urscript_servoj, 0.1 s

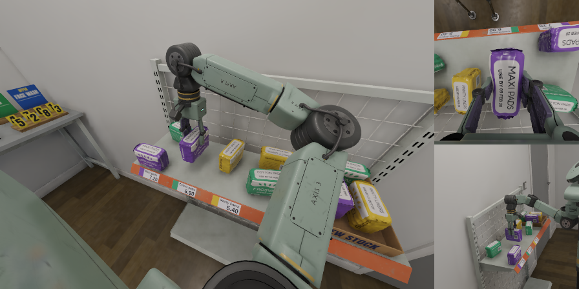R joints 10 110 -69 100 -65 106 -85, 546 319 139, 0 0 -100, -5 100 0, 48. Torso joints 618. Base. Camera 229 42 457, 66 38 -65, 50 -87 0
servoj([0.1746, 1.9250, -1.2013, 1.7522, -1.1393, 1.8419, -1.4881])
rq_move(154)
set_torso([0.618])
set_base([0.000, 0.000, 0.0000])

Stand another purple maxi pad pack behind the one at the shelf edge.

servoj([0.0660, 2.0288, -1.2568, 1.6019, -1.0861, 1.8338, -1.1755])
rq_move(156)
set_base([0.000, 0.000, 0.0001])
